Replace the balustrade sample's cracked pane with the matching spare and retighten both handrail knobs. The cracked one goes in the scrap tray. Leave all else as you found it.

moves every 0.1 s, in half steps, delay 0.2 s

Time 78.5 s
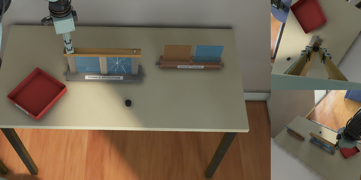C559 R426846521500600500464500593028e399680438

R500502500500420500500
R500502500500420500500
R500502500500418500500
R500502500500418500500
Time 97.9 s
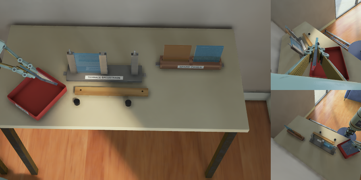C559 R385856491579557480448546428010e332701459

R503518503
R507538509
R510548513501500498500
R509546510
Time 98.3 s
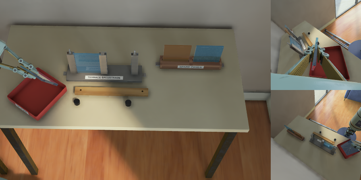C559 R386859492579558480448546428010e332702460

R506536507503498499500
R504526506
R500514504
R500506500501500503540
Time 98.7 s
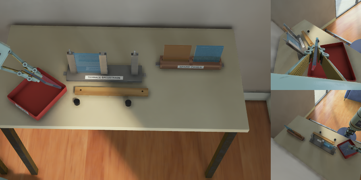C559 R388868494580556480448547428010e332711467

R501502498501500503540
R500500500500500500540
R499500502499500497540
R499500502498500499540
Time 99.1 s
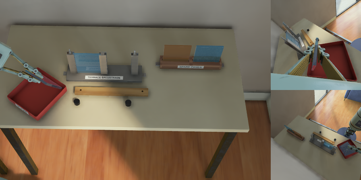C559 R388870494579558480448547429017e332711468

hold
hold
hold
R499502497
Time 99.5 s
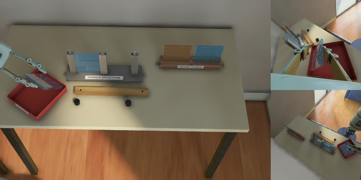C559 R388870494579557480448547429064e332712468

R491512485
R482526475
R478536471
R479540474
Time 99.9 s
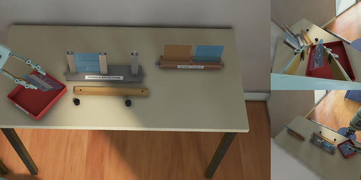C559 R387872492579557480448547429064e331712468

R482540475500500500500
R484540480
R488538486
R491532490
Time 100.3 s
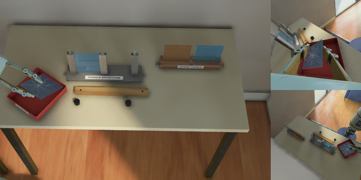C559 R382881486580557480449548428064e325718471

R493528491497500503500
R493526491496500505500
R491518490486500512500
R490510487477500518500
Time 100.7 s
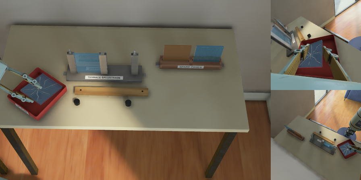C559 R380888484580557480449546428064e322725473

R490506487474502521500
R490506487474502521500
R495504491483502514500
hold
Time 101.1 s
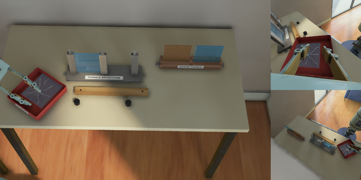C559 R378890481572562470444527422064e326725474

hold
R500500500500500500500
R502496501
R503474503
R508444508
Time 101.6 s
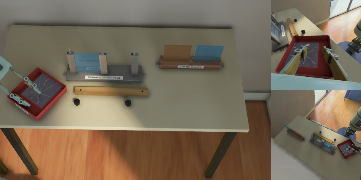C559 R378891480569564466442521421064e328724475

R524414510497498501500
R544400514497494501478
R565398517497490501500
R577402518496488500500
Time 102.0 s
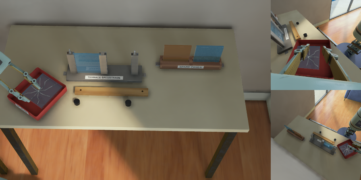C559 R380879482569564467443520420064e332715470

R585406519496488500500
R588408518496486498500
R595416521494484498500
R603428524494484498500
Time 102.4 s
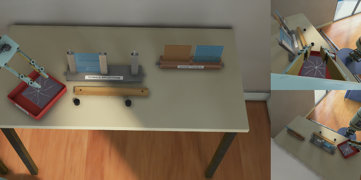C559 R396858486570566471449517416042e346696458

R610442527494486498500
R615454527495484496500
R620470529495484496500
R624480531497484497500
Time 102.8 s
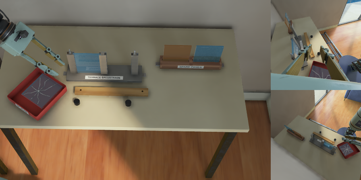C559 R418842491571566476458513410042e361685449

R626490532497484497500
R624498531497484497500
R626502532497484497500
R626500532497482497500
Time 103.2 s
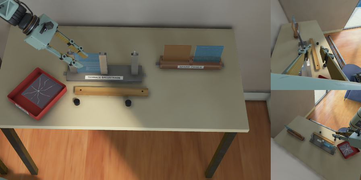C559 R444836497573566481467509406042e377684447

R626500532497482497500
R625502534500482496500
R626502532500484496500
R626500532498484495500
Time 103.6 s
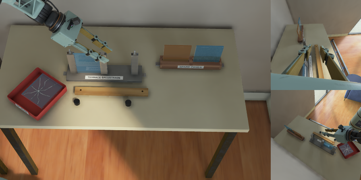C559 R471836504575565486477505403042e392686447

R625502534497482497500
R626504532497482497500
R626504530500486496500
R626508532500488496500
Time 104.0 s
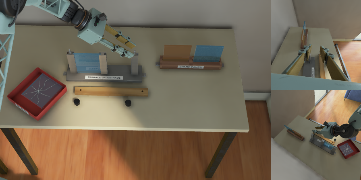C559 R498837511576564491487502401042e408691448

R625514534500488496500
R625516534500490496500
R626520532502492494500
R626524532
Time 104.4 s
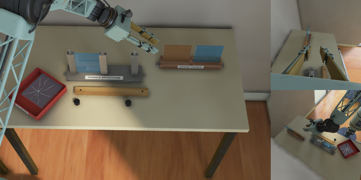C559 R526838518577564495494499400042e423699449

R624524531
R624526531502494496500
R624528531
R626528532504496495500
